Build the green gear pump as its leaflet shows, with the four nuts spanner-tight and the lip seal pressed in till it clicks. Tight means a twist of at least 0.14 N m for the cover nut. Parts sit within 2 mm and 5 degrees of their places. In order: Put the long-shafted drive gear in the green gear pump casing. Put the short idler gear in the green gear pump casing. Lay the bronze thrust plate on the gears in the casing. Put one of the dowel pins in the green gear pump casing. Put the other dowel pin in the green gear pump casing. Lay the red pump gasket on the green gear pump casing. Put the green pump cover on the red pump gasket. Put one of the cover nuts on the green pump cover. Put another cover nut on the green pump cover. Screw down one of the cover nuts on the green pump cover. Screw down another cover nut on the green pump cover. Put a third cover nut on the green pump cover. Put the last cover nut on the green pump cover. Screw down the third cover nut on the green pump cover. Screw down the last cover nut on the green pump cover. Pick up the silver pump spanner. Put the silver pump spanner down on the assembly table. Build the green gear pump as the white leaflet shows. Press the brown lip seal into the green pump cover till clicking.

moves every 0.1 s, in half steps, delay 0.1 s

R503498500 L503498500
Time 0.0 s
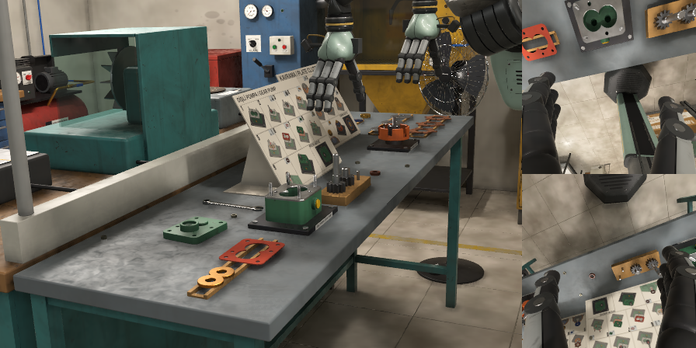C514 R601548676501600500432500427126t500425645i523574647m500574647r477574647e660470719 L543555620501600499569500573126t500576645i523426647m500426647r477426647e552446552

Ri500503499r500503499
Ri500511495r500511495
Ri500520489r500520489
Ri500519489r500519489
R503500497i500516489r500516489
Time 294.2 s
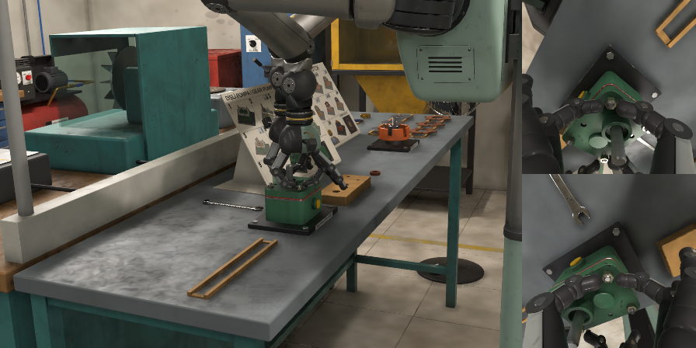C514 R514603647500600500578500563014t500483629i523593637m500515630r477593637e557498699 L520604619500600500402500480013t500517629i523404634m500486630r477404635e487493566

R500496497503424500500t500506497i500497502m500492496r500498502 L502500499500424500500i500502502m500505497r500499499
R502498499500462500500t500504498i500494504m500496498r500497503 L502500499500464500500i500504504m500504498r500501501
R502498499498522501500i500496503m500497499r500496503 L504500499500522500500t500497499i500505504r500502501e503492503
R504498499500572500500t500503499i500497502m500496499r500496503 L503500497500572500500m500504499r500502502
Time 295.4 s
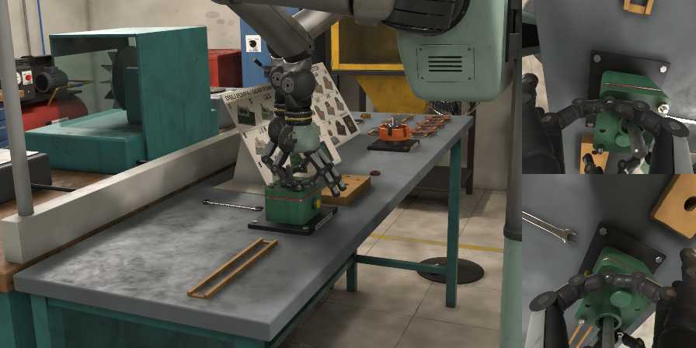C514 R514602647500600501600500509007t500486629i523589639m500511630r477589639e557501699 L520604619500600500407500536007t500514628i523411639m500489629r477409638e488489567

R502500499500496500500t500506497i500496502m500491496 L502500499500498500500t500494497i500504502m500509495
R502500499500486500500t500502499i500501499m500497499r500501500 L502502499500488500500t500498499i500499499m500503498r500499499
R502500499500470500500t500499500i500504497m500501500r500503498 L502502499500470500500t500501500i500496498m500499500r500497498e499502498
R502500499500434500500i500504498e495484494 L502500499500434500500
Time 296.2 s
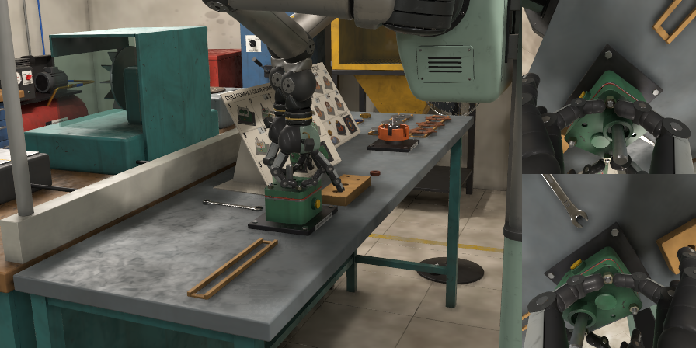C514 R514603648500600501581500559010t500484629i523588640m500512630r477588640e556497698 L520604619500600500401500484010t500516628i523412639m500488629r477411639e487492567

Rt500499500i500505496m500502500r500505497 L502498499i500499499r500499499
R500498500500494500500t500503500i500515489m500499501r500515489 L502498499500492500500t500498500i500486490m500501501r500487490
R500498500500452500500t500501500m500500501 L502498499502450499500t500499501m500499501r500487490
R500498500499412498500t500505498i500507495m500494497r500506495 L502498499502412499500t500495499i500492494m500505498r500492494
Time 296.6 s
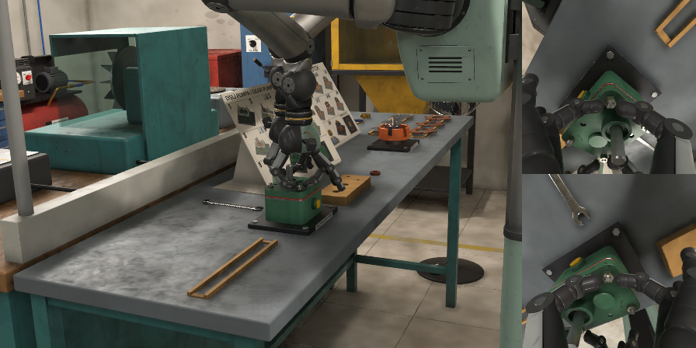C514 R514603647500600500579500561014t500483629i523590638m500514630r477591638e556497698 L520604619500600500402500481013t500517628i523411639m500486630r477410638e487493566

R500500497499424498500t500501500i500503498m500499500r500503497 L500500497500426500500t500494498i500501501m500508496r500502502
R502500499500462500500t500501499m500498499r500501499 L502500499501464502500t500497498m500504498
R504498499501522502500t500506497i500499501m500491496r500498502 L504500499500522500500t500497499i500503502m500503499r500505504e502490506
R504498499501572502500t500508496i500496503m500487493r500494505 L503500497498572501500i500502501m500504499
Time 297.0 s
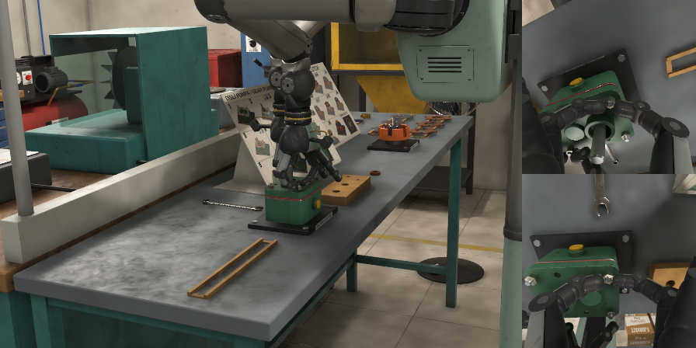C514 R514603647500600500541500591009t500485628i523602630m500512629r477601630e556495698 L520604619500600500422500437008t500514628i523400632m500489629r477401632e485497565

R503498497500594500500i500495504m500489494 L503500497498594501500t500496498i500501501m500505498r500503502
R503500497500598500500t500509495i500495504m500487493r500494505 L503500497500598500500t500495498i500504503m500506497r500503502
R503500497500600500500t500510495i500494505r500494505 L503500497499598498500i500505504m500507497r500503502e509474511
R503500497500592500500i500493505m500486492r500493505e503516503 L502500496498590501500t500494497i500503502m500508496r500504503
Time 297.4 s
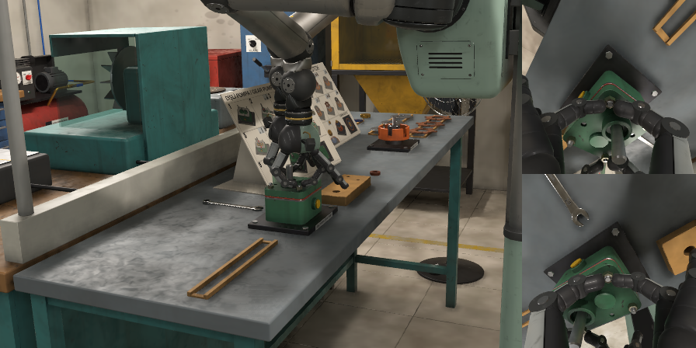C514 R514602648500600500586500551007t500486629i523597634m500511629r477596635e556498699 L520604619500600500400500493008t500514628i523403634m500489629r477406636e486492566

R503500497500556500500i500494504r500496503 L502500496498556501500i500503502m500509495r500504503
R502500499500520500500t500508495i500496503m500488493r500498502 L502500496500520500500t500493497i500503502m500510495r500504503
Rt500507496i500495503m500489494r500497502 Li500505503m500511494r500503502
Rm500490495r500498501 Lt500492496i500505503r500503502
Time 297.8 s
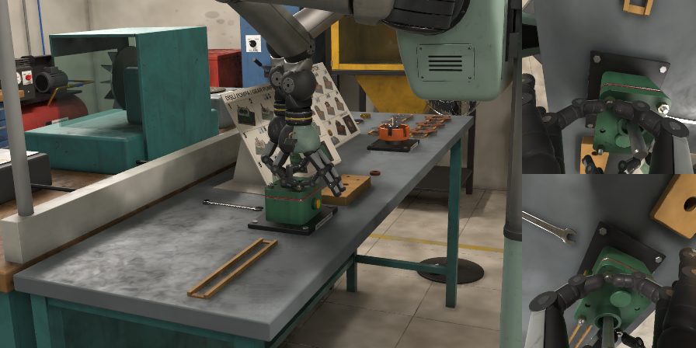C514 R514602647500600500600500510007t500486629i523590639m500511630r477591639e557500699 L520604618500600500407500536007t500514628i523408637m500489629r477410639e488488568

Rt500505497i500499500m500493496 L502500499500498500500t500494497i500503502m500509495
R502500499501488502500t500502499i500503498m500497499r500501499 L502500499500488500500t500498499i500499499m500503498r500499500
R502500499500468500500t500499500m500501500r500502499 L502500499500472500500t500501500i500497498m500499500r500498499
R502500499500432500500i500502499 L502500499500436500500i500497498
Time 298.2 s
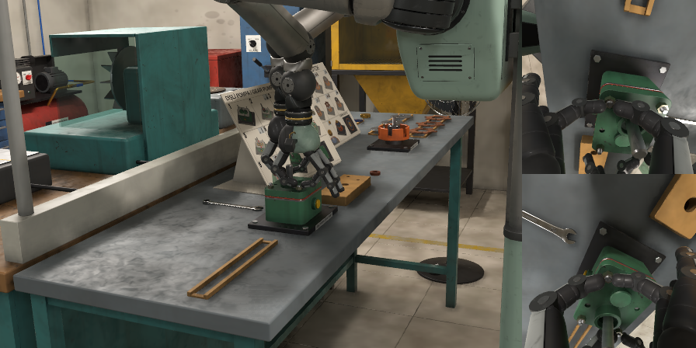C514 R514602647500600500599500513007t500486629i523587641m500511630r477588640e557500699 L520604618500600500405500532007t500514629i523412640m500489630r477412640e488488568

R502500499500408500500t500499500 L502500499502408499500t500502500m500498500
R502498499500434500500t500498500i500501500m500502500 L502500499502434499500m500498500
Rt500497500m500503500 L503500497500476500500t500502500m500498500
Lt500502500
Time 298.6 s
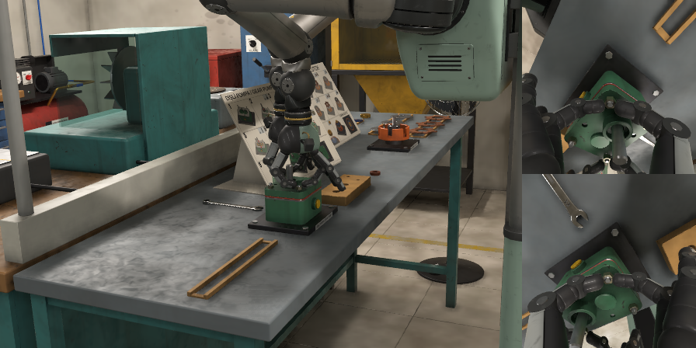C514 R514603648500600500580500560010t500484629i523590639m500512630r477590639e556498699 L520604619501600500401501483011t500516628i523409638m500487629r477411640e486493566

Rt500499500i500505496r500505496
Ri500507495
R500500497i500510492m500501501 L499498498501500502500
Ri500508493r500511491
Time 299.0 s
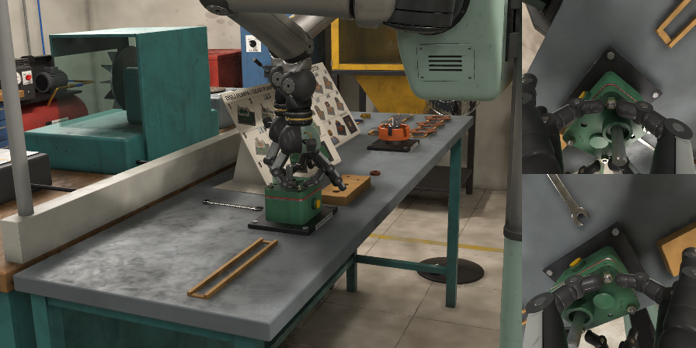C514 R514603648500600500579500561014t500482629i523592638m500514630r477591638e557498699 L520604619501600500402501482013t500517628i523409638m500486630r477411640e486493566

Rr500510492 Li500496497m500499500r500496497
Ri500504496r500509493 Li500492494r500493495
Ri500504496r500504496 Li500491493m500499501r500492494
Rr500503497 Lt500500501i500493494m500499501r500492494
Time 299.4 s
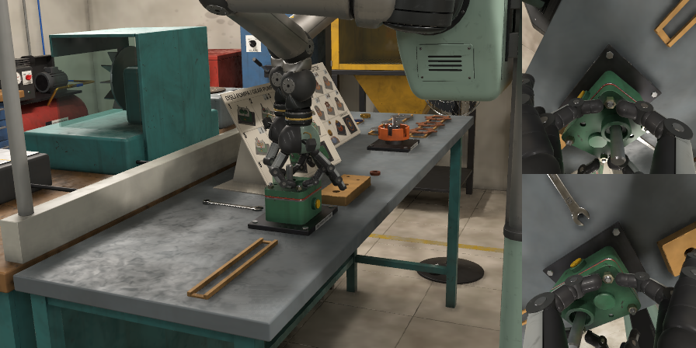C514 R514603647500600500580500560015t500482629i523598634m500515631r477600632e556498699 L520604619500600500402500482014t500518628i523406636m500486630r477407637e486493566

Li500495496
R502500499500472500500t500504500i500505495m500496500 L502498499500474500500t500496500m500503500r500495495e501502502
R502500499502426499500t500502500i500505496m500497499e491482489 L503498500500426500500t500499500m500501500
R502498499502414499500t500506497i500503497m500490495r500497503 L503498500500414500500t500496498i500502502m500507497r500499499
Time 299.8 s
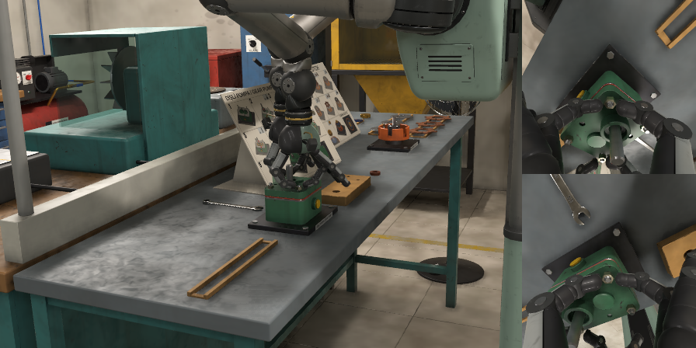C514 R514603648500600500574500567014t500483629i523598634m500514631r477602629e556498699 L520604619500600500403500474014t500517629i523398629m500485630r477400632e486493566

R502498499500436500500t500504498i500500499m500494497r500495505 L502500499502438499500t500494497i500506505m500509495r500504504
R502498499500492500500m500497499r500494505 L503500497500492500500t500496498i500506505m500505497r500505504
R502498499501552502500i500501499m500496498r500498502 L503500497500550500500t500496499i500505504m500504499r500505504e504484505
R502500499501586502500t500504499i500502498m500495498r500499501 L503500497500586500500t500496498i500505503m500505498r500502501
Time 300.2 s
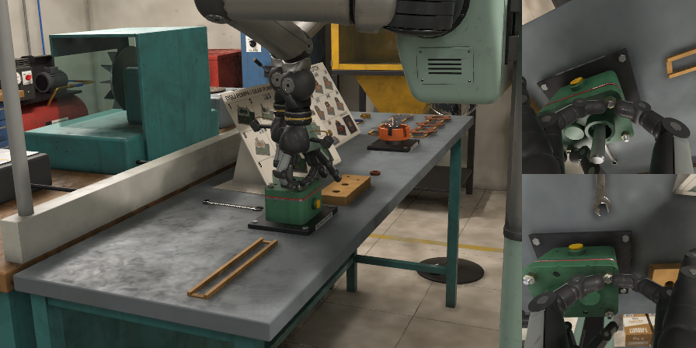C514 R514603647500600500542500591008t500485628i523595635m500511630r477598633e555495697 L520604619500600500421500438008t500515628i523402633m500489629r477401632e486497565

R503500497500598500500t500504498i500502498m500493497r500498501 L503500497498598501500t500495498i500504503r500498499
R503500497500600500500t500505498i500502499m500492496r500498501e502518506 L502500496498598501500t500494498i500504503m500507497
R503500497498600501500t500506497i500502498m500491495r500498502 L502500496500598500500t500494497i500503502m500508496r500498498
R502500499501576502500i500501499r500494504 L502502496500576500500t500493497i500504503m500509495
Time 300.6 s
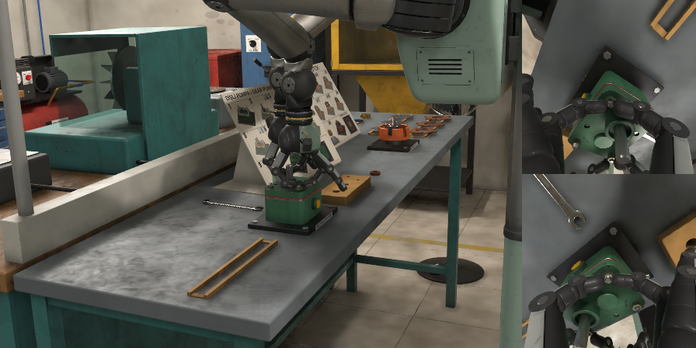C514 R514603647500600500590500543008t500486628i523593637m500511630r477595635e556499699 L520604619500600500400500501007t500514628i523407637m500489629r477405635e487491567

R502500499500534500500t500507497i500498501m500490495 L503502497500536500500i500505503m500511494r500504503
R502500499500510500500i500494504m500489494r500494504 Lt500492496i500505503r500507504
Rt500508496i500493504m500488493r500493504 Li500505503m500512494r500507504
Rt500507496i500493504m500489494r500493504 Li500506503m500513493r500507504
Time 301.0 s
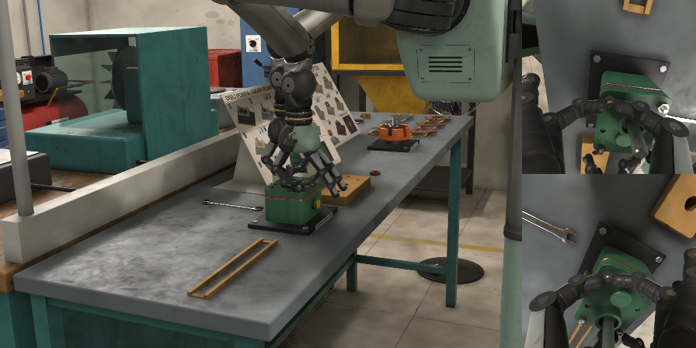C514 R514603647500600500600500509007t500486629i523592637m500511630r477590639e557501699 L520604618500600501407500536007t500514629i523412640m500489629r477408637e488489568

Ri500493504r500494504 L502498499500500500500i500506503m500512493r500507504
Ri500493504r500494503 Li500505503r500507504
Ri500493504r500496502 Li500504502r500507504
hold
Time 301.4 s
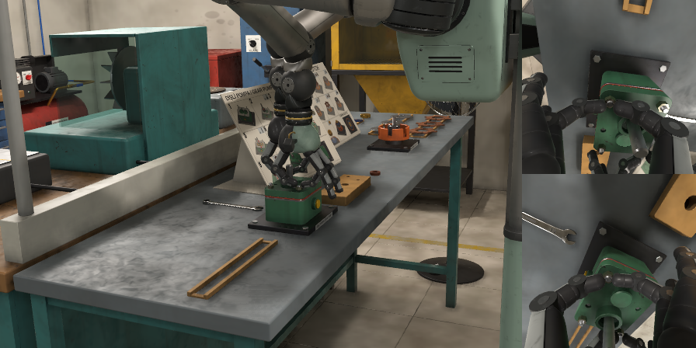C514 R514603647500600500600500509007t500486629i523584642m500511630r477582643e557501699 L520604618500600500407500537007t500514629i523419644m500489630r477417642e488489568

R502500499500494500500t500504498i500499500m500493497 L502500499500494500500t500495497i500501500m500508496r500501501
R502500499500482500500t500501500i500503499m500499500r500501499 L502502499500484500500t500499500i500498499m500501500r500498499
R502500499500458500500t500499500i500504498m500501500 L502502499500460500500t500501500m500499500r500497498
R502500499502422499500 L502502499500422500500
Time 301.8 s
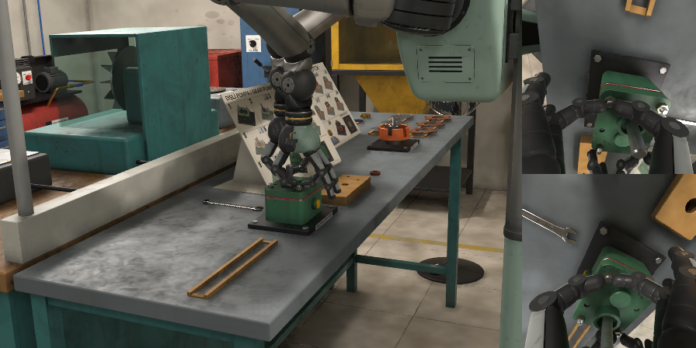C514 R514603647500600500599500514007t500486629i523581644m500511630r477580644e557501699 L520604618500600500405500531007t500514629i523421644m500489630r477420644e488489567

R502500499502412499500t500498500m500502500r500501500 L502502499500414500500t500502500m500498500
R502500499500446500500t500498500m500502500 L503500497500448500500t500502500
Rt500497500m500503500 L503500497500482500500t500503500m500497500
R503498497500498500500m500502500 Lm500498500
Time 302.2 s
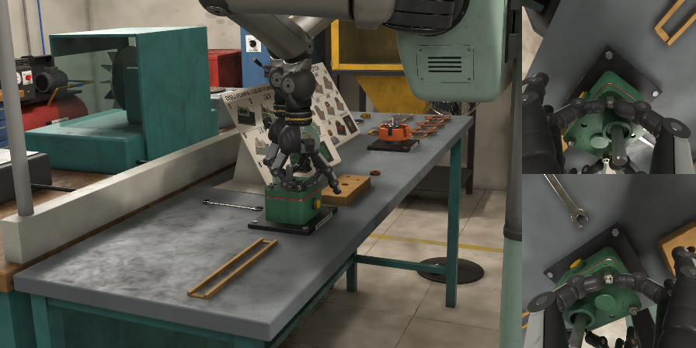C514 R514603648500600500580500560011t500484629i523583643m500513630r477582643e556499698 L520604619500600500401500483011t500516629i523419644m500488630r477418643e486494566

L502498499t500502500
Rt500499500i500509495m500501500r500509494 Lt500501500
Rt500501500i500513491r500513492 Lt500499500i500495497r500495498
Ri500512492r500513491 Li500487493m500499500r500489493
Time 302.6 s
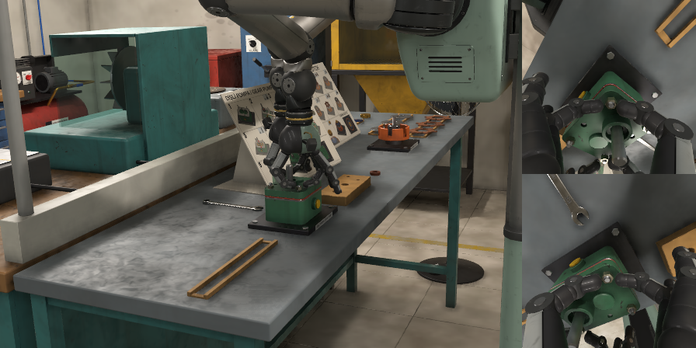C514 R514603647500600500579500561015t500482629i523585642m500515630r477583643e556498698 L520604619500600500402500482015t500518629i523419644m500486630r477417643e486494566

R502498499i500510492r500511492 Li500484490r500487491
Ri500508494r500509493 Li500487491r500487491
Li500492493
Rr500504497 Li500492493r500494495
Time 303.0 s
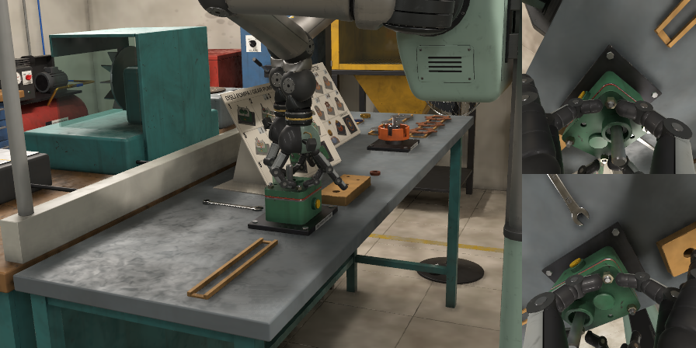C514 R514603648500600500579500561014t500483629i523600632m500515630r477599632e556498698 L520604619500600500402500482014t500517629i523405636m500485630r477404634e486494566

Ri500501499
R502498499500498500500t500501500 L502498499500498500500t500499500i500495495
R502498499500460500500t500504500m500496500 L502498499501460502500t500496500m500504500e497506497
R502498499500416500500t500502499m500496498 L502500499503416500500t500495500
